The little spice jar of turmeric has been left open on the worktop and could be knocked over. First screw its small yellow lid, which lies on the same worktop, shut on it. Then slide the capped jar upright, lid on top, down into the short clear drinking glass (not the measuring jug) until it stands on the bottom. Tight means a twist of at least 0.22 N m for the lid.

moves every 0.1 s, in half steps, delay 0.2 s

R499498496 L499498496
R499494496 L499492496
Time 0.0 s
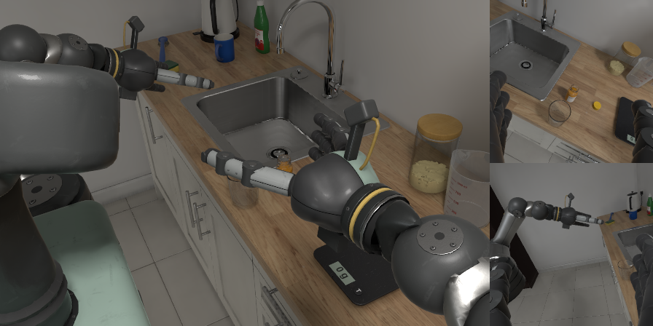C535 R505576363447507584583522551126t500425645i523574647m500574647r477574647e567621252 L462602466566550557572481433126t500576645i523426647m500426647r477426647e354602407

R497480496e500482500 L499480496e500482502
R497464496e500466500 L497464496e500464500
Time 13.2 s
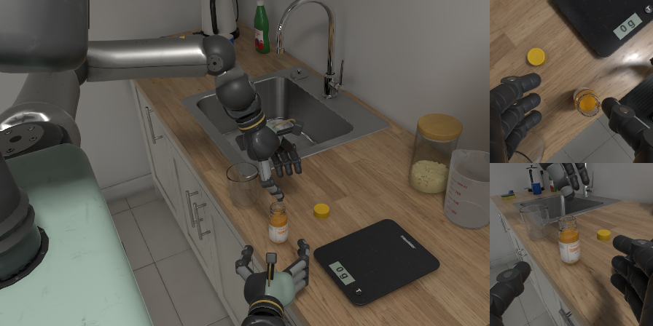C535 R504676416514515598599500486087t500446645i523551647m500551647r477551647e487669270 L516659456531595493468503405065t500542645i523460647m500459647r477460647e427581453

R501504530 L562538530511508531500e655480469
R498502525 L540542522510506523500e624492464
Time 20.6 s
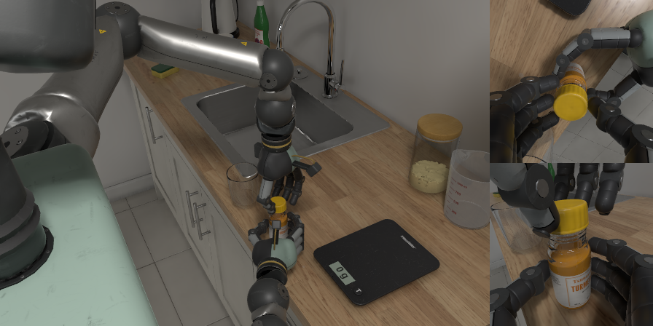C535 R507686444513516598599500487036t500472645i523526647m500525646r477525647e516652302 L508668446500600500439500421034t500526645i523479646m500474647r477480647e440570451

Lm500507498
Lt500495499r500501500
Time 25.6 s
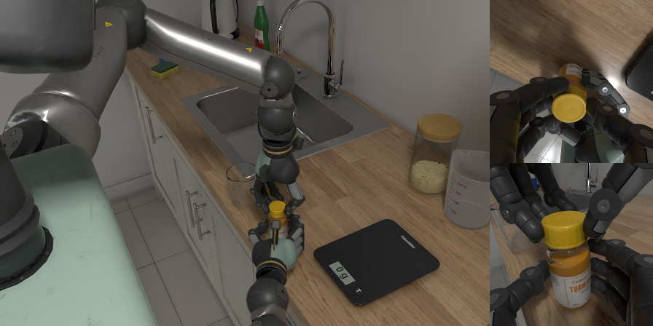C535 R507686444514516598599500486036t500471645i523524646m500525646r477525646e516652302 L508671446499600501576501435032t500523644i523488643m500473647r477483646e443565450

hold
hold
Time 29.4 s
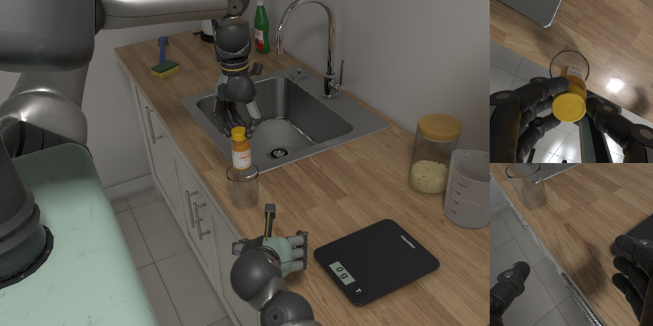C535 R503670414512557581599499486089t500446645i523553647m500553646r477552646e528654284 L489643482500600500578500438032t500523644i523488643m500474647r477483646e424559449

L496546503
L498560500
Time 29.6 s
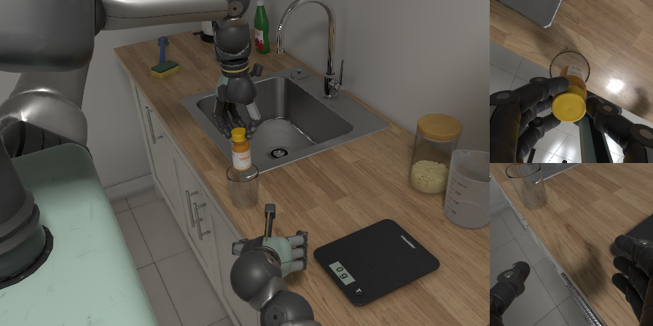C535 R503670414512557581599499486089t500446645i523553647m500553646r477552646e528654284 L488646483500600500578500437032t500523644i523488643m500474647r477483646e425560450

L500566498e508536509
L499564496e508540509
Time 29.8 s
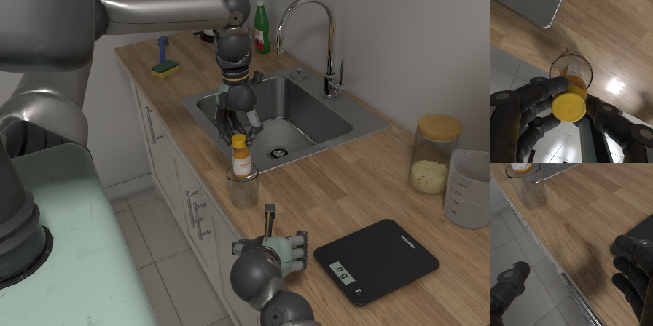C535 R503670414512557581599499486089t500446645i523553647m500553646r477552646e528654284 L488653483500600500578500438032t500523644i523488643m500473647r477483646e425563450

L499552496e507534507
L499536496
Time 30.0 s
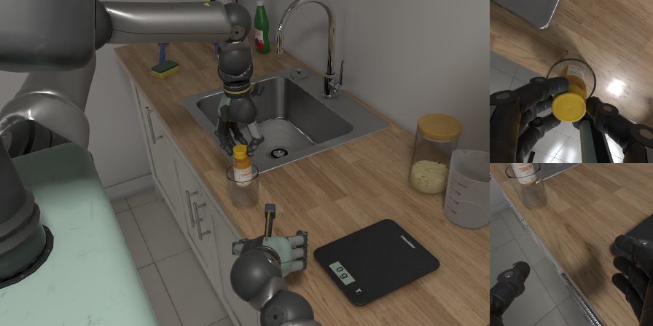C535 R503670414512557581599499486089t500446645i523553647m500553646r477552646e528654284 L488661483500600500578500438032t500523644i523488643m500474647r477483646e426567451

L499522496
L497512496
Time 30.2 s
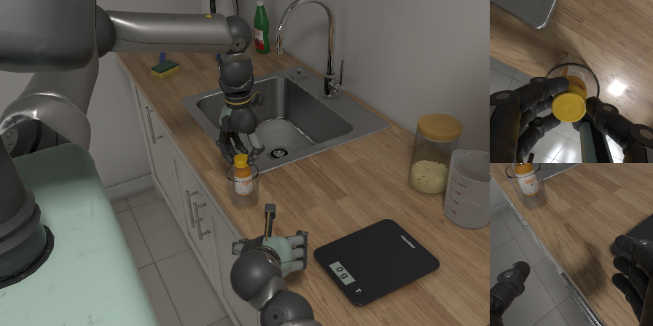C535 R503670414512557581599499486089t500446645i523553647m500553646r477552646e528654284 L488664483500600500578500438032t500523644i523488643m500474647r477483646e426569452

L499506496
L499504496
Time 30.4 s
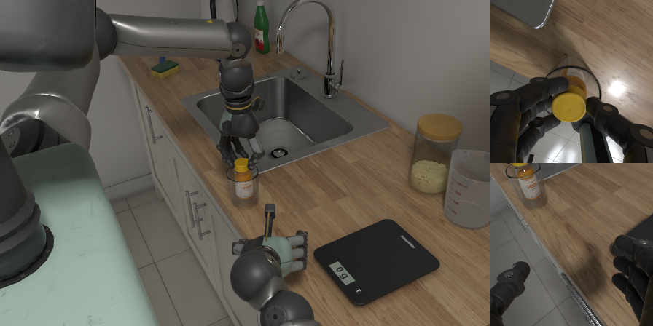C535 R503670414512557581599499486089t500446645i523553647m500553646r477552646e528654284 L488667483500600500578500438032t500523644i523488643m500474647r477483646e426570452

hold
hold
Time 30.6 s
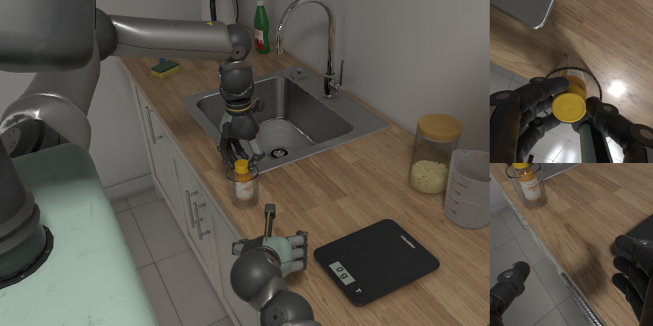C535 R503670414512557581599499486089t500446645i523553647m500553646r477552646e528654284 L488668483500600500578500438032t500523644i523488643m500474647r477483646e426571452

Lt500501499i500492503m500497500r500492500
Lt500517501i500488504m500493500r500491501
Lt500518501i500488503m500491500
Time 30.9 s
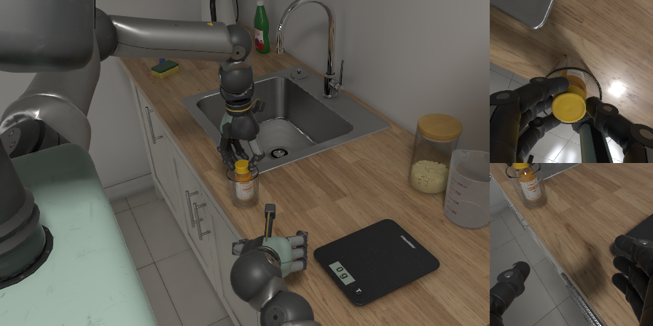C535 R503670414512557581599499486089t500446645i523553647m500553646r477552646e528654284 L488668483500600500578500438032t500523644i523488643m500474647r477483646e426571452

Lt500520502i500489502m500492500r500491501
Lt500515499i500491501m500499500r500491500
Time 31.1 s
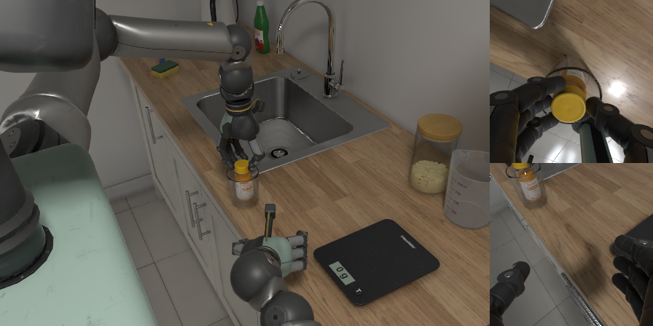C535 R503670414512557581599499486089t500446645i523553647m500553646r477552646e528654284 L488668483500600500578500438041t500529645i523481646m500470647r477477646e426571452

L497498496t500506499i500491500m500503500r500490500
Lt500501499i500491500r500490500
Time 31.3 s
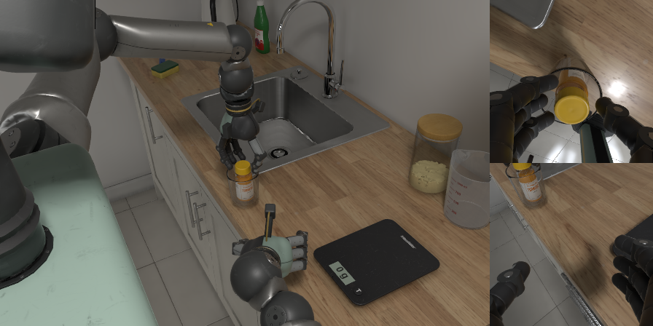C535 R503670414512557581599499486089t500446645i523553647m500553646r477552646e528654284 L488668483500600500578500438054t500538645i523477647m500466647r477474647e426571452

Li500491500r500491500
Li500491500
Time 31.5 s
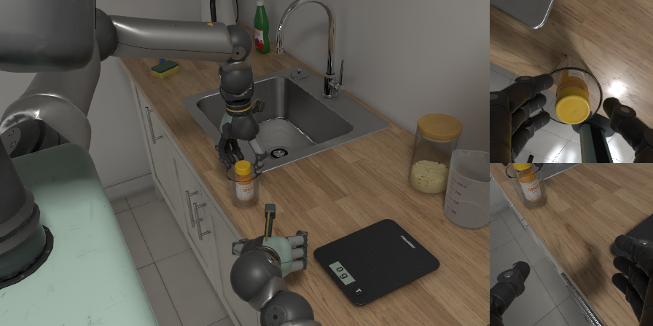C535 R503670414512557581599499486089t500446645i523553647m500553646r477552646e528654284 L488668483500600500578500438060t500544645i523470647m500467647r477467647e426571452

Li500493499
hold
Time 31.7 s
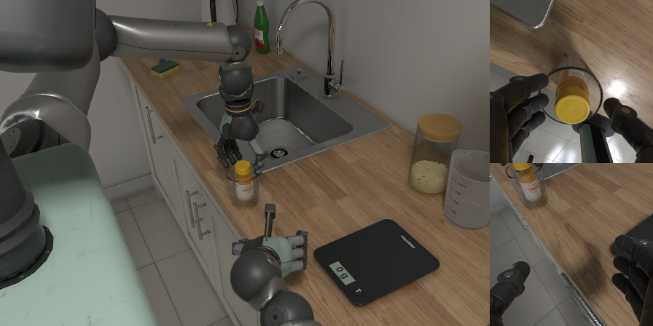C535 R503670414512557581599499486089t500446645i523553647m500553646r477552646e528654284 L488668483500600500578500438057t500544645i523465647m500468647r477462647e426571452

hold
L499482496502500498500t500499500m500491500
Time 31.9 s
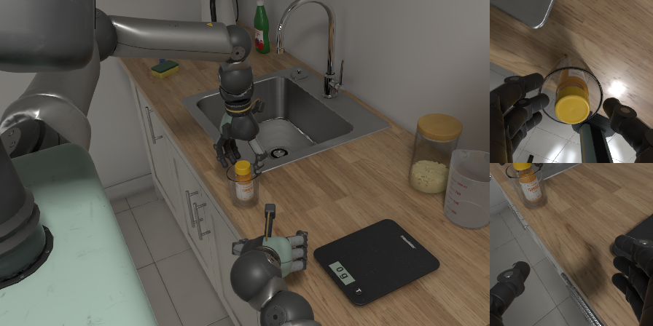C535 R503670414512557581599499486089t500446645i523553647m500553646r477552646e528654284 L488668483500600500578500438057t500543645i523461647m500468647r477460647e426571452

L499462496504500497500t500502500i500496500m500488500r500496500
L497440496508500497500
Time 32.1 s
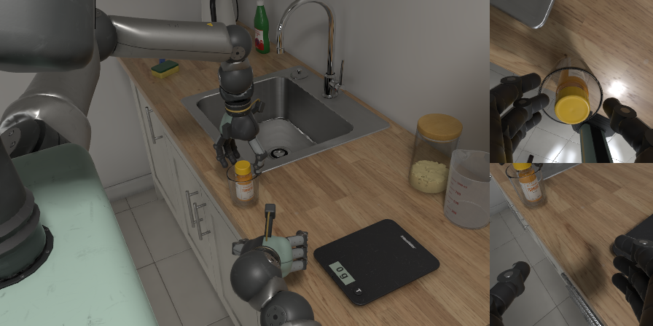C535 R503670414512557581599499486089t500446645i523553647m500553646r477552646e528654284 L488668483500600500578500438057t500543645i523460646m500468647r477460647e425571452

L497422496511500494500
L497414496513500494500
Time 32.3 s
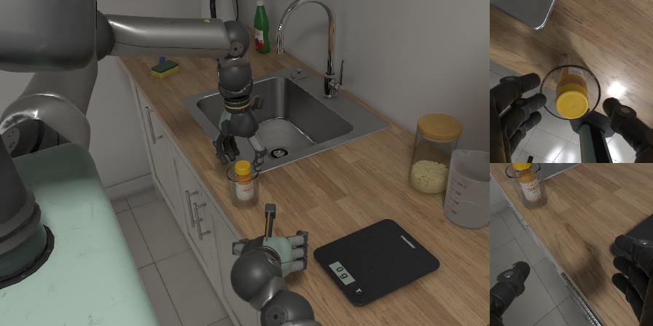C535 R503670414512557581599499486089t500446645i523553647m500553646r477552646e528654284 L488663483501600502578500438065t500544645i523458646m500461647r477458647e423570451

L497418494512500496500
L497430496510500496500e487472492
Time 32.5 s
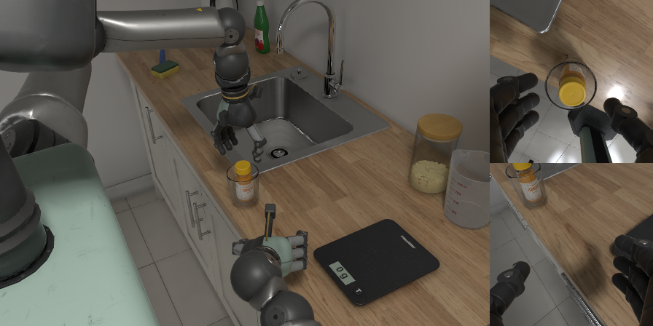C535 R503670414512557581599499486089t500446645i523553647m500553646r477552646e528654284 L488654483504600507578501438069t500545645i523456646m500457647r477456647e418569451

L498450498508500497500e492464491
L500470498
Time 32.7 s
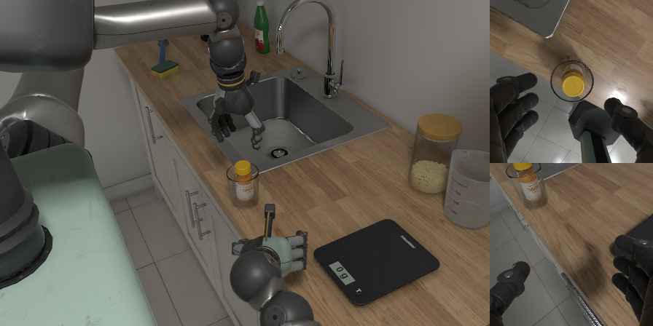C535 R503670414512557581599499486089t500446645i523553647m500553646r477552646e528654284 L488647483506599510578502438070t500545645i523456646m500457647r477456647e417568451

L499488496
L497498496
